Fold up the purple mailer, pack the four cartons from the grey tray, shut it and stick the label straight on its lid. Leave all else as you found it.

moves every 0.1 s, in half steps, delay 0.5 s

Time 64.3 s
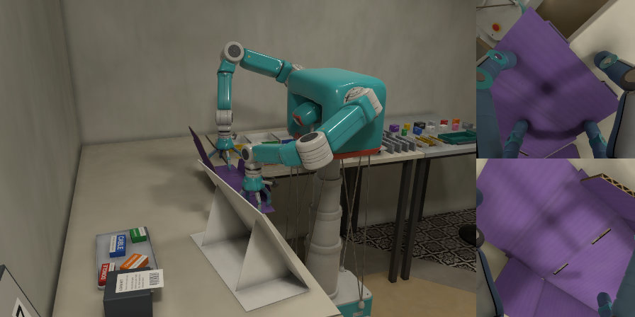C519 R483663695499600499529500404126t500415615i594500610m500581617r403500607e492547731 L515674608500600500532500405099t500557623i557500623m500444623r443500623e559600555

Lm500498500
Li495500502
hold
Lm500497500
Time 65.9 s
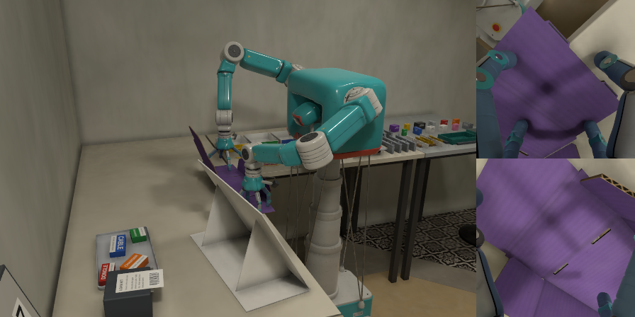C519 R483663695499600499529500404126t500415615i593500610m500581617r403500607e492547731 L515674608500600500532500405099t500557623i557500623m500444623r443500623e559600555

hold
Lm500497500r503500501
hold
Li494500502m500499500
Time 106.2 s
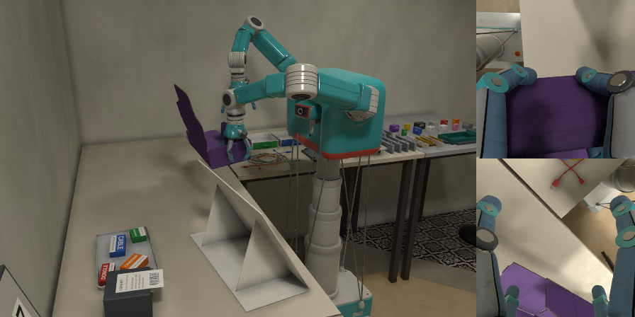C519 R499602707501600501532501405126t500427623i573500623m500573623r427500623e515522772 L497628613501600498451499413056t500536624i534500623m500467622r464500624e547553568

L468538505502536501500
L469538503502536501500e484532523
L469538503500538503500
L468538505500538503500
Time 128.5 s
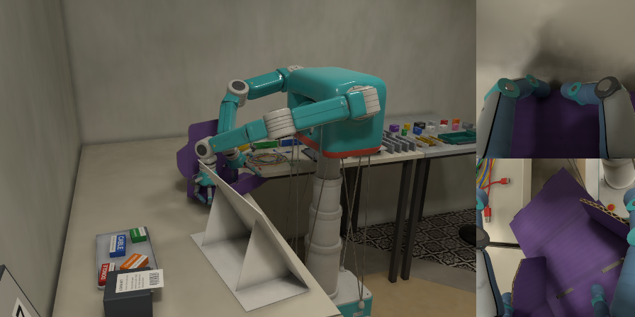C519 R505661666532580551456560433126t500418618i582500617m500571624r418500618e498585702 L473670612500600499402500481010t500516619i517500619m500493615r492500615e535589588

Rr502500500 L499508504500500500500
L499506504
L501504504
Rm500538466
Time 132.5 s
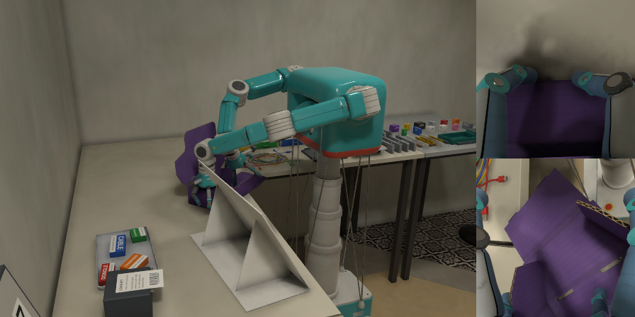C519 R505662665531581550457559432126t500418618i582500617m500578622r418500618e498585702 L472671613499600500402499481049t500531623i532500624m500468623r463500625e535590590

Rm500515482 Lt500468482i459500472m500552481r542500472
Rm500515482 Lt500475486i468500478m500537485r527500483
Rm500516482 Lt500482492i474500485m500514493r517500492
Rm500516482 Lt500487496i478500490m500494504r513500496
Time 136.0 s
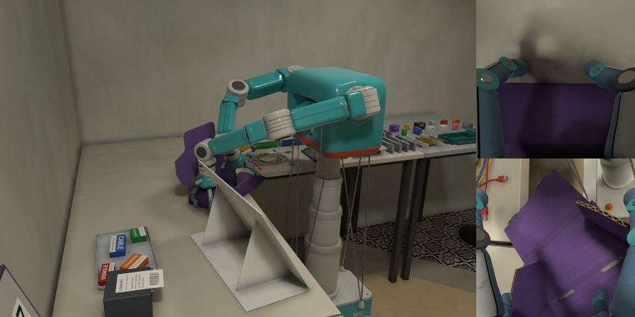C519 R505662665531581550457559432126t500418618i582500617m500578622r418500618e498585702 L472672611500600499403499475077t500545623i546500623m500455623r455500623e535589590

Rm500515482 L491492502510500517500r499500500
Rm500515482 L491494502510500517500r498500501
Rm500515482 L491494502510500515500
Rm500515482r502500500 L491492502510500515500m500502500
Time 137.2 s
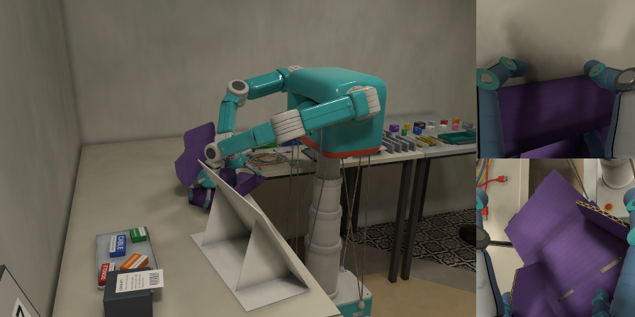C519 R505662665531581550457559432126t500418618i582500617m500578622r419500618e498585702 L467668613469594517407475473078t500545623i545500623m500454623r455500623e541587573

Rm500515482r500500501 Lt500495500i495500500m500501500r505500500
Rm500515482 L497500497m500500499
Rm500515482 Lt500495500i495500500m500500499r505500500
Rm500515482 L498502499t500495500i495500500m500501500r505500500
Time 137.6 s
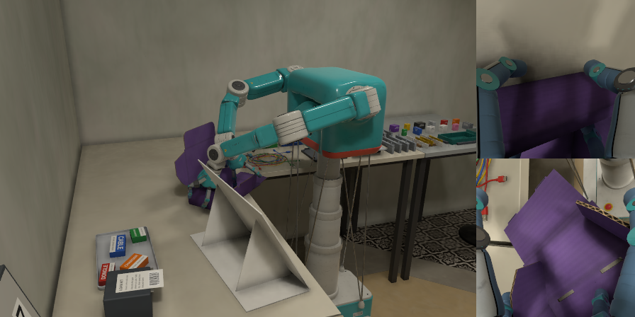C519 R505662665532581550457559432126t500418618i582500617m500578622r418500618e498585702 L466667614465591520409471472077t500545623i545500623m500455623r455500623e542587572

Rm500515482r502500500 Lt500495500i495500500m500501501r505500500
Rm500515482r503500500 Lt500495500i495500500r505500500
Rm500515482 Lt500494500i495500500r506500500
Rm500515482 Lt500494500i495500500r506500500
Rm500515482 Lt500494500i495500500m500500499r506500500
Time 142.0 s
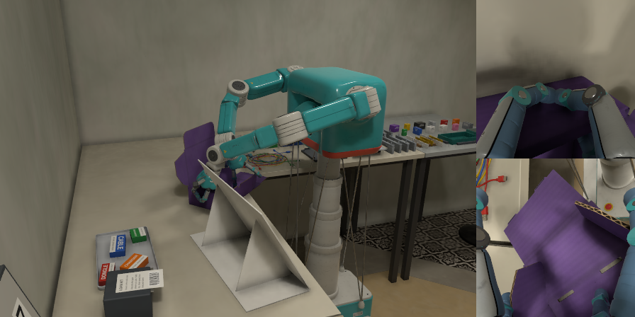C519 R505662665531581550457559432126t500418618i582500617m500578622r418500618e498585702 L465668613464591520409470472011t500506619i506500620m500481618r481500619e542587572

Rm500515482 Lt502483486i474504478m505512493r520505488
Rm500515482 Lt502483486i474504478m505512493r519505489
Rm500515482 Lt502483486i474504478m506512493r519505489
Rm500515482 Lt502483486i474504479m506512493r519505489
Rm500515482 Lt502483487i475504480m506512493r519505489
Rm500515482 Lt502483487i475505480m506512493r519505490
Rm500515482 Lt502483487i474505480m506512493r518505490
Rm500515482 L500508506t502483486i474505479m506512493r518506490
Rm500515482 L500512506t502482486i474505480m507512493r518506490
Rm500515482 L500516506t502482486i475505480m507512493r518506490
Rm500515482 L500520506t502482486i476505481m507512493r518506490
Rm500515482 L500524506t502483486i476505482m507512493r517506490
Rm500515483 L500528506t500484487i473500476m500512495r524500485
Rm500514483 L500532506
Rm500514483 L501534504
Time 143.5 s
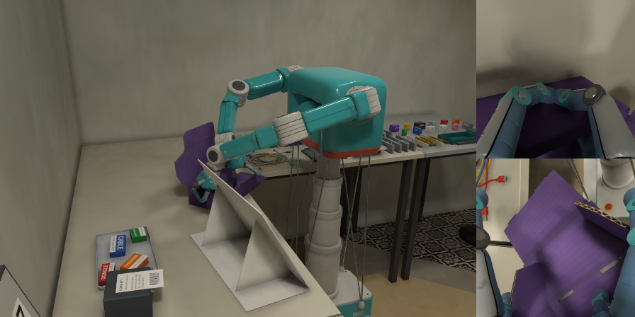C519 R505662665531581550457559432126t500418618i582500617m500579621r418500618e498585702 L465668613464591520409470472011t500505619i506500620m500481617r481500619e542588572

Rm500514483 L501538504
Rm500514483 Le494516515
Rm500514483
Rm500514483r501500500
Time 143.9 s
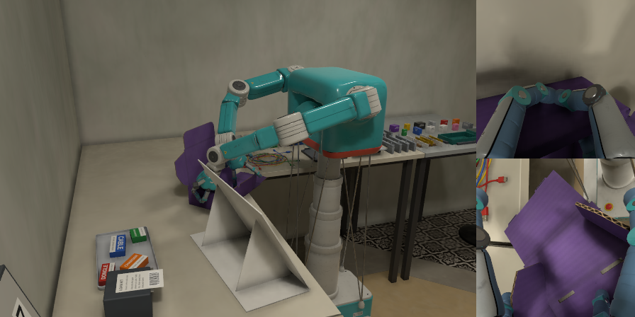C519 R505662665531581550456559432126t500418618i582500617m500580621r418500618e498585702 L465668613463591520409470472011t500505618i506500619m500480616r481500619e542588572

Rm500514483
Rm500514483
Rm500514483
Rm500513483 L501536504t500487491i476500482m500507499r519500490
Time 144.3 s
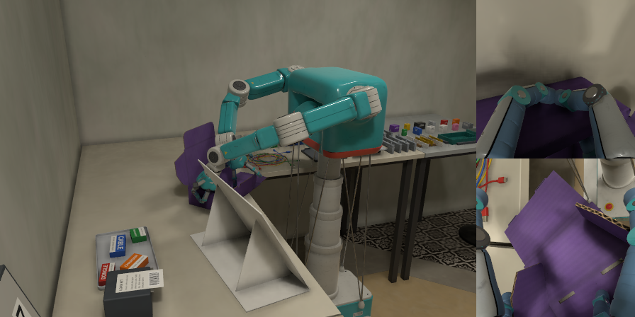C519 R505662665531581550456559432126t500418618i582500617m500580621r419500618e498585702 L465668613463591520409469472011t500505618i506500619m500480617r481500619e542588572

Rm500513483r499500500 L501532504t500490494i480500486m500502501r515500493
Rm500514483 Lt500492495i483500489m500499502r511500495
Rm500514483 L501530504t500494497i486500491m500497503r509500497
Rm500514483 Li487500492m500495502r508500497
Rm500514483 Lt500495497i488500493r506500498
Rm500514483 Li489500494m500496501
Rm500514483 Lt500496498m500497501r505500499
Rm500514483 Li490500495m500497501
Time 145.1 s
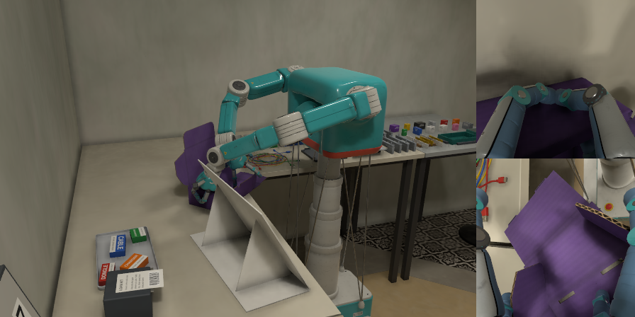C519 R505662665531581550456559432126t500418618i582500617m500580621r418500618e498585702 L465669613464591520409470472013t500506619i506500619m500479618r480500619e542588573

Rm500514483 Lr504500499
Rm500514483 Li491500495
Rm500514483
Rm500514483 Lt500496498m500499500
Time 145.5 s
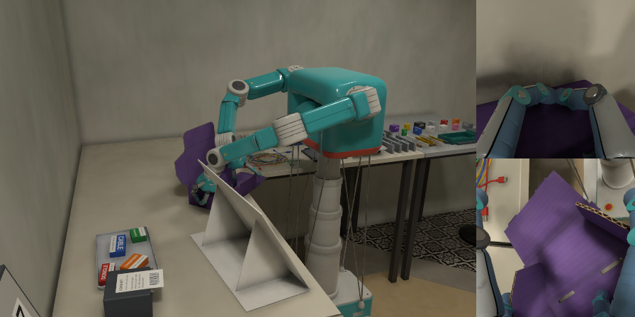C519 R505662665532581550457559432126t500418618i582500617m500579621r418500618e498585702 L465671613464591520409470472019t500506619i506500619m500474620r480500619e542589573

Rm500514483
Rm500514483
Rm500514483 L501512502t500493496i487500492m500505499r509500497
Rm500514483r501500500 L501516502t500492495i486500491m500506498r510500496
Rm500514483 L501518502
Rm500514483 L501520502i486500491
Rm500514483 L501522502
Rm500514483
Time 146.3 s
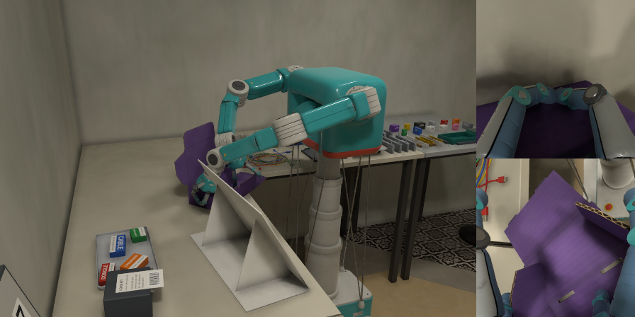C519 R505662665532581550457559432126t500418618i582500617m500579621r418500618e498585702 L465671613464591520409470472021t500507620i506500620m500472621r480500619e542589573

Rm500514483r500500501
Rm500514483
Rm500514483
Rm500514483
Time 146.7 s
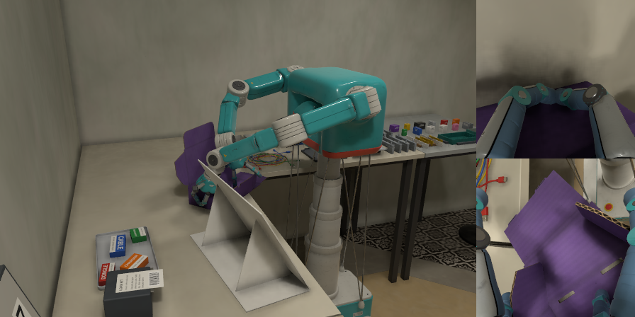C519 R505662665532581550457559432126t500418618i582500617m500579621r419500617e498585702 L465672613464591520409470472015t500506619i506500619m500477619r480500619e542590574

Rm500514483
Rm500514483 L503516503501500498500
Rm500514483 L503516503504500501500
Rm500514483 L504516501505498504500
Rm500514483r502500500 L504516501505498505500
Rm500514483 L504516501505500505500
Rm500514483 L504516501505500505500
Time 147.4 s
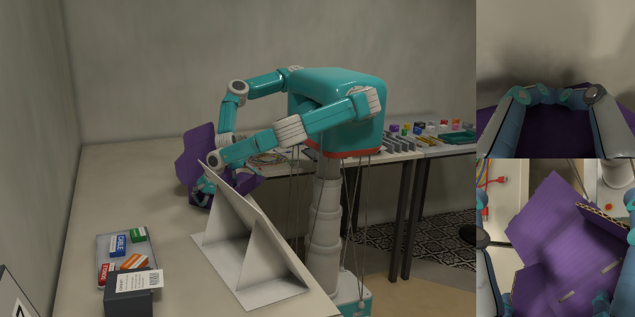C519 R505662665531581550457559432126t500418618i582500617m500579621r417500618e498585702 L465672613464591520409470472015t500506619i506500619m500477619r480500619e542590574

Rm500514483 L504514501505500505500
Rm500514483 L504514501
Rm500514483
Rm500514483 Lm500500501
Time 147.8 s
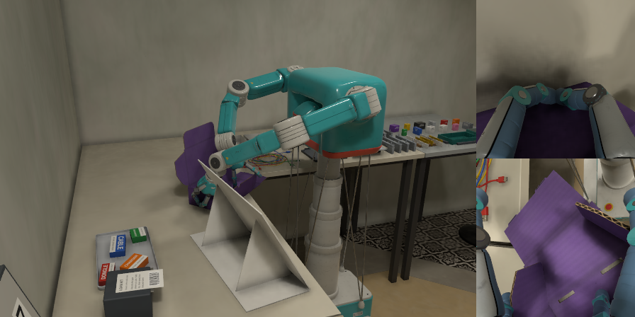C519 R505662665531581550457559432126t500418618i582500617m500579621r419500618e498585702 L465673613458588524411466471015t500506619i506500619m500477619r480500619e543591571

Rm500514483
Rm500514483r499500500
Rm500514483
Rm500514483 Lt500494497i488500493m500497501r508500497
Rm500514483r500500501 L504518501t500495497i489500493m500495501r507500497
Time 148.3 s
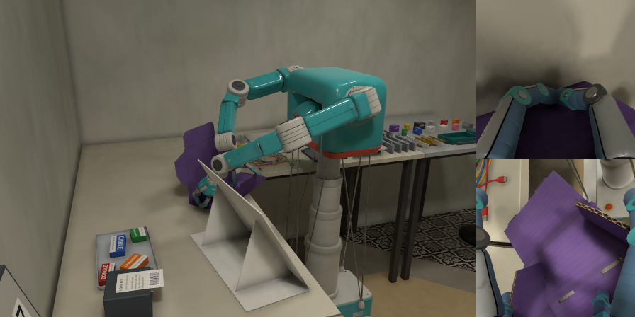C519 R505662665532581550457559432126t500418618i582500617m500579621r419500618e498585702 L465673613456586525412463471015t500506619i506500619m500478619r480500619e544592570

Rm500514483 L504520501502498501500i490500494m500494501r506500498
Rm500514483 L504522501t500496498i491500495m500493502r505500499
Rm500514483 L504524501i492500495r504500499
Rm500514483r502500501 L504526501502500501500t500497498m500493503
Rm500514483 Li492500496m500492503r503500499
Rm500514483
Rm500514483r502500500 Li493500496
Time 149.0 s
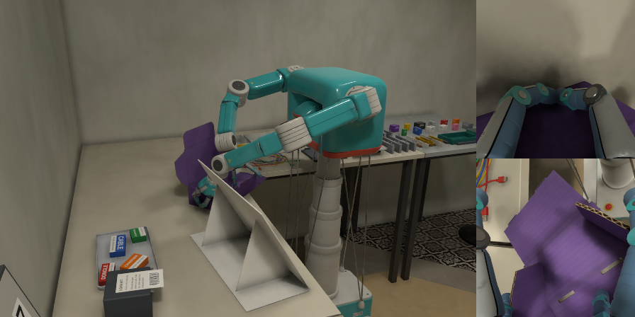C519 R505662665531581550457559432126t500418618i582500617m500579621r417500618e498585702 L465673613455586526412463470015t500506619i506500619m500478619r480500619e544592570

Rm500514483
Rm500514483
Rm500514483
Rm500514483 Lm500491503
Rm500514483 Lt500498499i496500498m500495502r502500500
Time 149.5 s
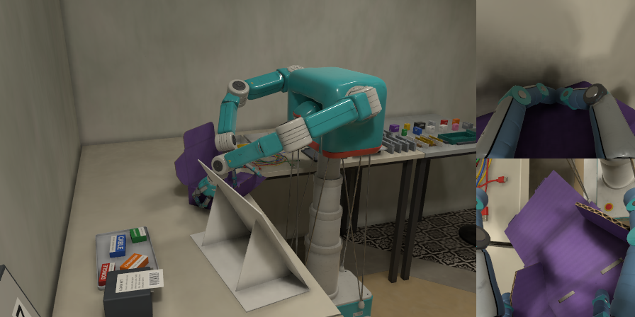C519 R505662665531581550457559432126t500418618i582500617m500579621r418500618e498585702 L465673613455586526412463470016t500507620i506500620m500478618r479500619e544592570

Rm500514483 Lt500499500i499500500m500499501r501500500
Rm500514483 Lt500501500i501500500m500499500r499500500
Rm500514483 Lt500503500i502500500m500497501r497500500
Rm500514483 Lt500504500i503500500m500495501r496500500
Rm500514483 L502524501t500509501i510500501m500490503r492500501
Rm500514483r500500501 Lt500522503i527500502m500475505r482500503
Rm500514483 Lt500529503i534500502m500459504r474500503
Rm500514483 Lt500525502i527500502m500450502
Rm500514483 Lt500515501i524500502m500445499r488500501
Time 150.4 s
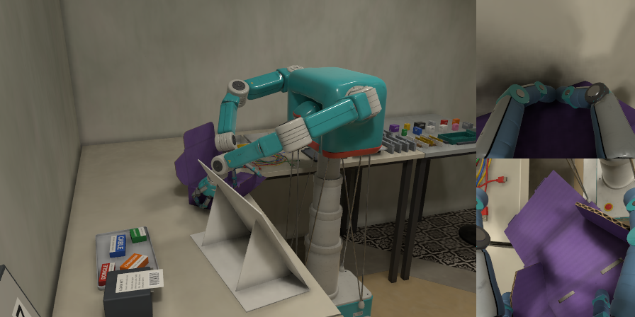C519 R505662665531581550457559432126t500418618i582500617m500579621r419500618e498585702 L465673613456586526412464470018t500510620i509500620m500479617r477500620e544592570

Rm500514483 Lt500507500i522500502m500442495r498500500
Rm500514483 Li522500501m500441491r503500500
Rm500514483 Li522500501m500440489r504500500
Rm500514483r501500500 Li521500500m500440486
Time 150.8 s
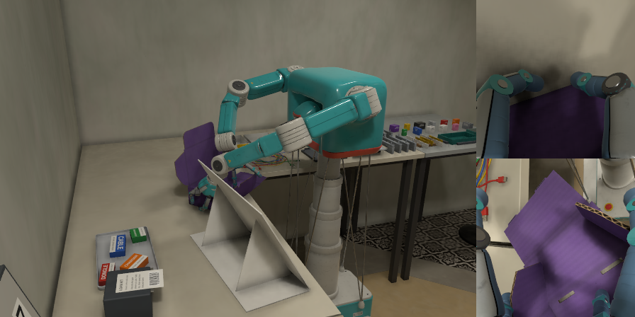C519 R505662665531581550457559432126t500418618i582500617m500580621r418500618e498585702 L464672613455585527412463470052t500538623i530500621m500472619r454500623e544592570

Rm500514483 Li519500500m500441485
Rm500514483 Li518500500
Rm500514483
Rm500514483
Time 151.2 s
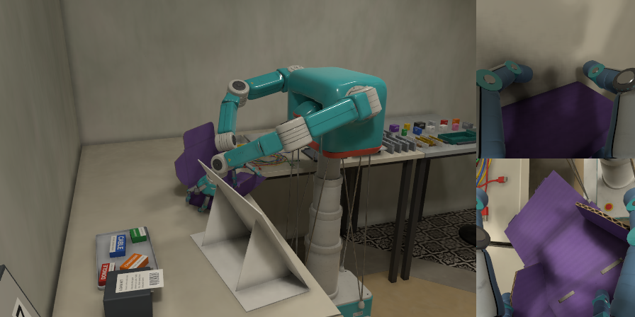C519 R505662665531581550457559432126t500418618i582500617m500580621r418500618e498585702 L464671613454584527413462469067t500544623i540500622m500464621r453500623e544592569

Rm500514483
Rm500514483r501500501
Rm500514483 L516544500497500495500i515500501
Rm500514483 L516536500496500493500
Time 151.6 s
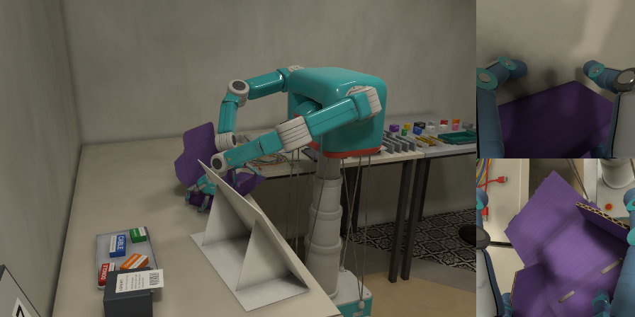C519 R505662665531581550457559432126t500418618i582500617m500580621r418500617e498585702 L463670613453584527413462469074t500545623i545500622m500457621r454500623e544591569

Rm500514483r502500501 L516528500494502490500
Rm500514483 L515522500494502490500i510500500
Rm500514483 L512514501494500492500i505500500m500459485
Rm500514483 L508506500492500492500i496500500m500467486
Rm500514483 L502498501490500491500i489500500m500483492r501500500
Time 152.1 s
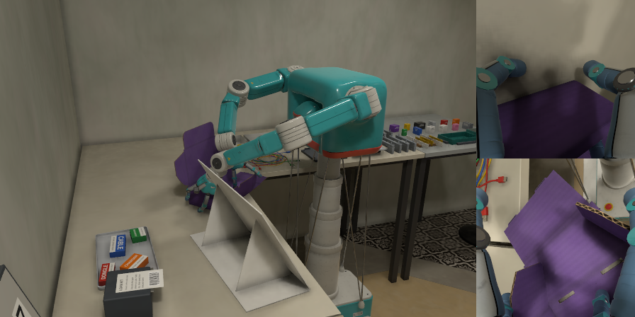C519 R505662665531581550457559432126t500418618i582500617m500580621r417500617e498585702 L463670613454585526413462469076t500545623i547500623m500455621r454500623e544591570

Rm500514483 L496486499492500492500i487500500m500506503
Rm500514483 L496486501494500492500i491500499m500526509r502500500
Rm500514483 L498492499497500495500m500533510
Rm500514483 Lm500529507
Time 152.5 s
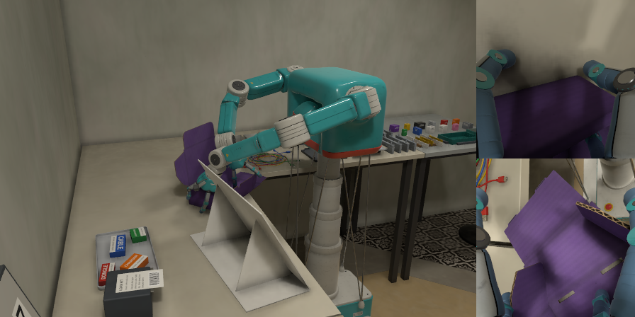C519 R505662665531581550457559432126t500418618i582500617m500579621r418500618e498585702 L466669614461589524410469471114t500544623i558500624m500417615r454500623e543589571

Rm500514483r501500500 Lm500522503
Rm500512484 Lm500519501
Rm500511485 L497498497m500517500
Rm500509486 Lm500514500
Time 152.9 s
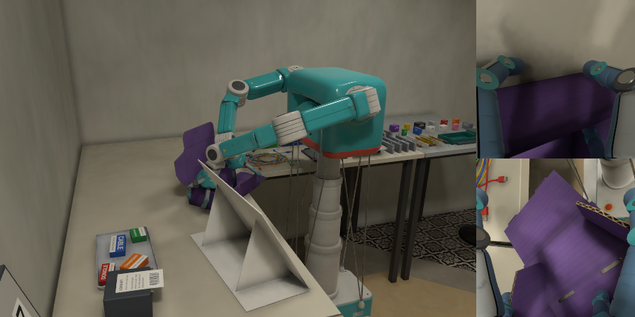C519 R505662665532581550457559432126t500418618i582500617m500579621r418500618e498585702 L466667614467593519408473472104t500545623i546500623m500427619r454500623e541587574

Rm500507487 Lm500512500
Rm500505489r499500500
Rm500504490
Rm500503490 Lm500504500
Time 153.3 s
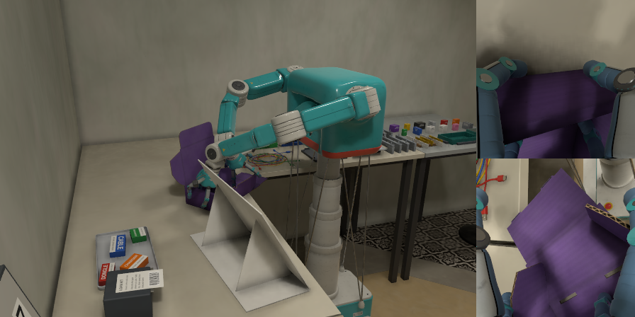C519 R505662665531581549456559432126t500418618i582500617m500585617r419500618e498585702 L466667614467593519408473472084t500545623i545500623m500447623r455500623e541587574

Rm500503491 Lm500502500
Rm500503491 Li499500501m500501500
Rm500503491 Lm500500499
Rm500503491 Lm500499499
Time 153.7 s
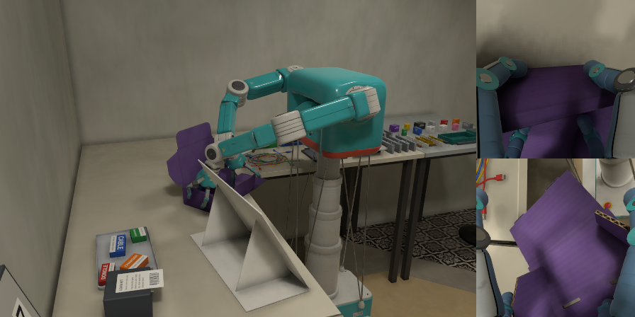C519 R504662665531581549456558432126t500418618i582500617m500591613r418500618e498585702 L465667614467593519408473472075t500545623i545500623m500456623r455500623e541587573

Rm500503491 Lm500498499
Rm500503491 Li499500500m500498500
Rm500503491 L502498501m500498500
Rm500503491 Lm500497500
Rm500503491
Rm500503491 Lm500497500
Rm500503491 Lm500497500
Rm500503491 Li499500499
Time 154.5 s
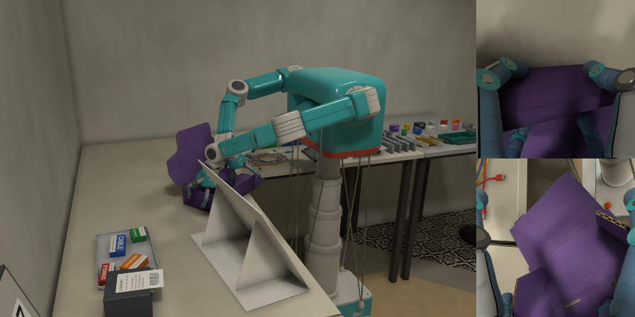C519 R504662665531581549456558432126t500418618i582500617m500591613r418500618e498585702 L465667614467593519408473472077t500545623i545500624m500454623r455500623e541587573

Rm500503491r501500500
Rm500503491
Rm500503491
Rm500503491
Rm500503491
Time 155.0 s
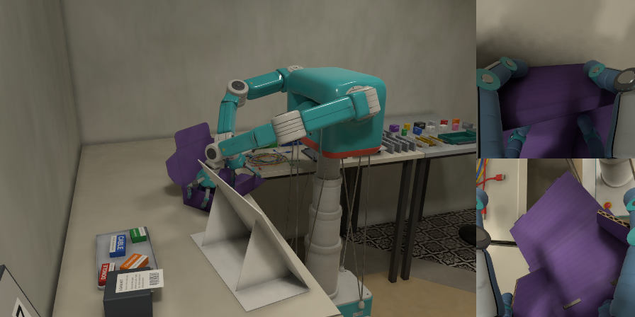C519 R504662665531581549456558431126t500418618i582500617m500591613r418500618e498584702 L466667614467593519408473472081t500545623i545500624m500451623r455500623e541587573

Rm500503491 Lm500501501
Rm500503491r500500501
Rm500503491
Rm500503491r501500501 Li499500501m500502500
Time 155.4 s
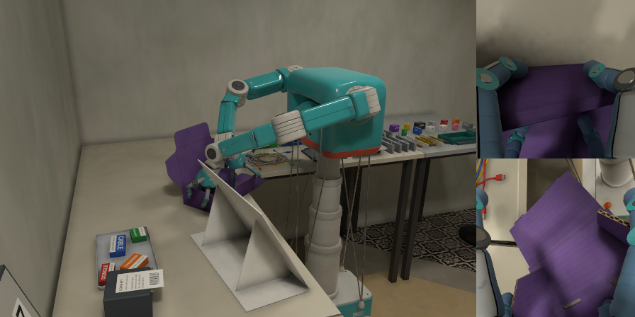C519 R504662665531581549456558431126t500418618i582500617m500591613r418500617e498584702 L466667614467593519408473472082t500545623i545500623m500449623r455500623e541587573

Rm500503491
Rm500503491 Lm500502500
Rm500503491 Li499500500m500502500
Rm500503491
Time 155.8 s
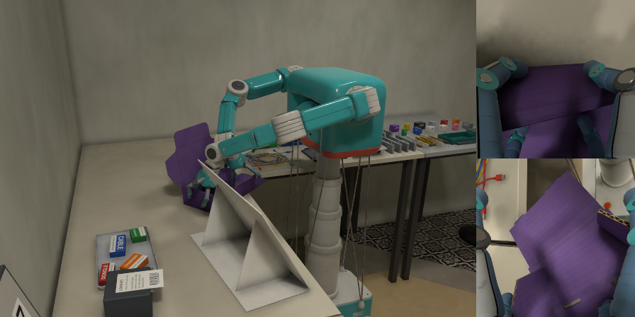C519 R504662665531581549456558431126t500418618i582500617m500591613r417500618e498584702 L466667614467593519408473472082t500545623i545500623m500450624r455500623e541587573

Rm500503491
Rm500503491 Lm500503500
Rm500503491
Rm500503491
Rm500503491
Rm500503491
Rm500503491r502500500
Rm500503491 Lm500503500
Rm500503491 Lm500503499
Rm500503491
Rm500503491 Li500500499
Rm500503491r500500501
Rm500503491 Lm500503500
Rm500503491r499500500
Rm500503491 Li499500500
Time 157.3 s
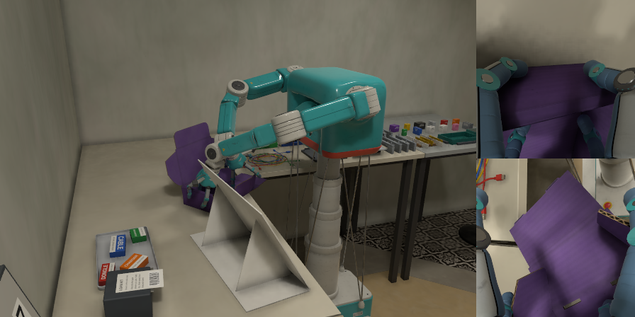C519 R504662665531581549456558431126t500418618i582500617m500591613r419500618e498584702 L466667614467593519408473472081t500545623i545500623m500451623r455500623e541587573

Rm500503491
Rm500503491r500500501
Rm500503491 Li499500501m500503501
Rm500503491r501500500
Rm500503491
Rm500503491r502500500
Rm500503491
Rm500503491
Rm500503491
Rm500503491
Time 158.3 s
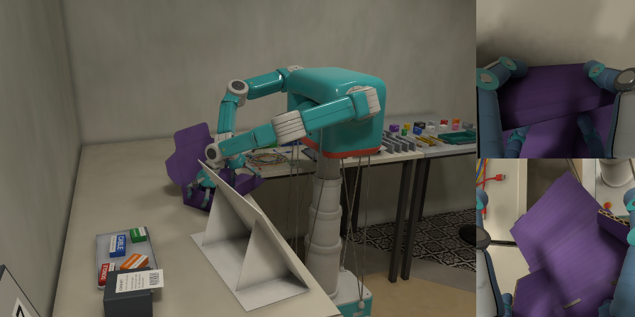C519 R504662665531581549456558431126t500418618i582500617m500591613r417500618e498584702 L466667614467593519408473472081t500545623i545500623m500451623r455500623e541587573

Rm500503491
Rm500503491
Rm500503491 Lm500504500
Rm500503491 Li499500500
Rm500503491r499500500
Rm500503491
Rm500503491
Rm500503491
Rm500503491
Rm500503491
Rm500503491 Li498500499m500503499
Rm500503491
Rm500503491
Rm500503491 Li499500500
Rm500503491
Rm500503491
Rm500503491
Rm500503491 Lm500503501
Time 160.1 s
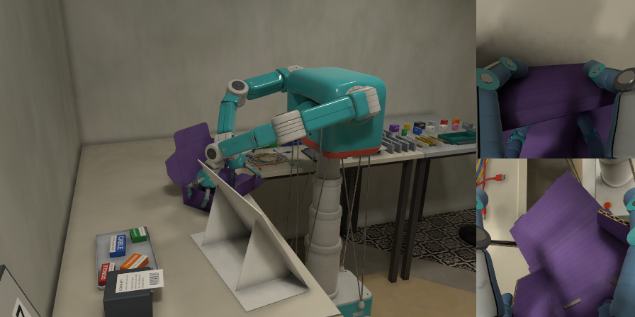C519 R504662665531581549456558431126t500418618i582500617m500591613r417500617e498584702 L466667614467593519408473472081t500545623i545500623m500451623r455500623e541587573

Rm500503491
Rm500503491
Rm500503491 Lm500504500
Rm500503491 Li499500501
Rm500503491
Rm500503491
Rm500503491 Lm500503500
Rm500503491
Rm500503491
Rm500503491
Rm500503491
Rm500503491 Li498500500
Rm500503491
Rm500503491 Li498500499
Rm500503491
Rm500503491 Li499500499
Rm500503491
Rm500503491 Li499500500
Rm500503491
Rm500503491
Rm500503491
Rm500503491
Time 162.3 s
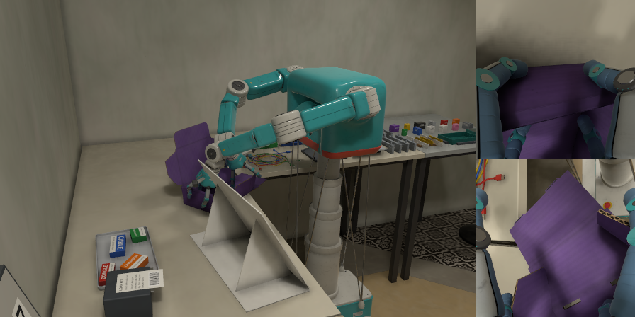C519 R504662665531581549456558431126t500418618i582500617m500591613r417500617e498584702 L466667614467593519408473472080t500545623i545500623m500451623r455500623e541587573

Rm500503491
Rm500503491
Rm500503491 Lm500502500
Rm500503491 Li499500501
Rm500503491
Rm500503491
Rm500503491
Rm500503491
Rm500503491
Rm500503491
Rm500503491 Li499500500
Rm500503491
Rm500503491
Rm500503491 Li498500499
Rm500503491
Rm500503491
Rm500503491
Rm500503491 Li499500500
Rm500503491
Rm500503491
Rm500503491
Rm500503491
Rm500503491 Li499500500
Rm500503491 Lt500497500m500502500r503500500
Rm500503491 L498500501501502502500t500488500i499500500m500501500r512500500
Rm500503491 L498500501505502504500t500488500i500500501m500500499r512500500e501500498
Rm500503491 L498500501507504504500t500488500i499500500m500501500r512500500
Rm500503491 L497502503505504505500t500495499i493500500m500508500r506500499
Rm500503491r501500500 L498502506507504506500t500482493i472500493m500531495r524500491
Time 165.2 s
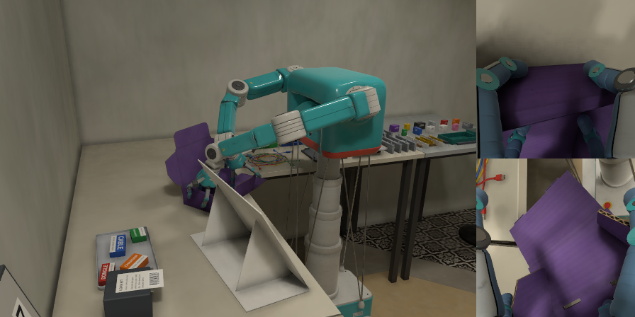C519 R504662665531581549456558431126t500418618i582500617m500591613r417500617e498584702 L466667614467593519408473472080t500544623i545500623m500451623r456500623e541587573

Rm500503491 L500504506507504506500t500470486i457500482m500547484r538500479
Rm500503491 L500502508507504504500t500466482i455500477m500547479r540500475
Rm500503491 L499500510507506504500i459500479m500544480
Rm500503490 L499500512507506504500i460500480r537500477
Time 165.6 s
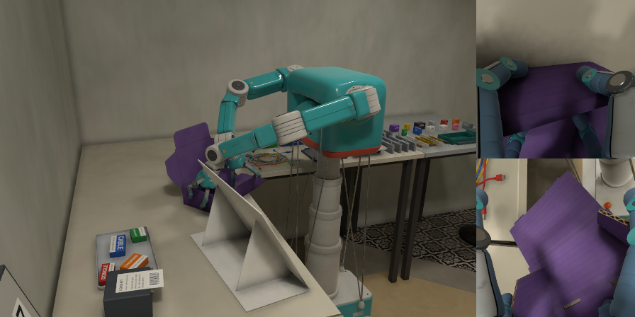C519 R504662665531581549456558432126t500418618i582500617m500591613r417500617e498584702 L465667614465591523408471473072t500536624i544500623m500450623r466500624e542587572

Rm500503490 L501498513508504502500i462500482m500542480
Rm500503490 L501498513508504502500i462501482
Rm500503490 L500500515510504503500
Rm500503490 L500500515510504503500i463501483r537501477
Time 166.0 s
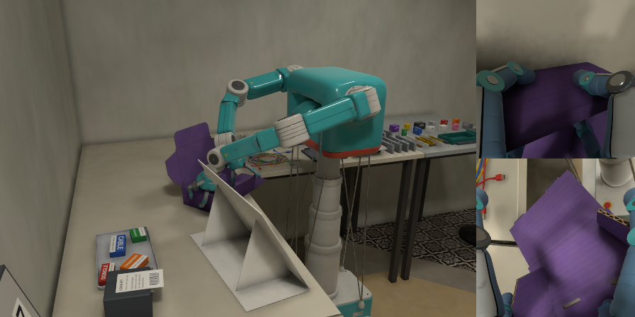C519 R504662665531581549456558432126t500418618i582500617m500591613r418500617e498584702 L464668614461588527409468474058t500532622i535500621m500460623r471500621e543589571

Rm500503490 L501500513510504503500
Rm500503490 L500500515510504501500i464501483r537501477
Rm500504490 L500500515510504501500i464502483r536501477
Rm500504490 L500500515508502500500i464502483r536501477
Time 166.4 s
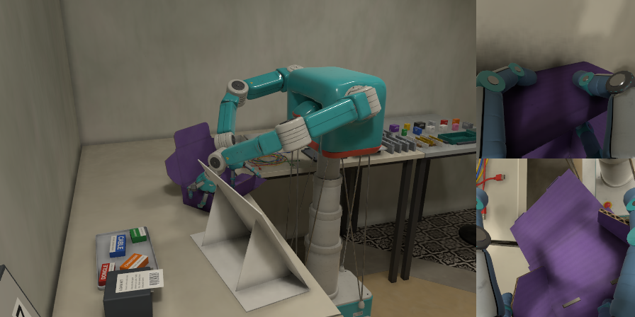C519 R504662665531581549456558432126t500418618i582500617m500590613r418500617e498584702 L464668615458585533410464476056t500531622i533500620m500462623r472500621e545592569

Rm500504490 Li464502483r536502477
Rm500504490 L503500511i464502483r536502477
Rm500504490 Li464502484m499540480r536502478
Rm500504490 Li465503484m499540480r536502478
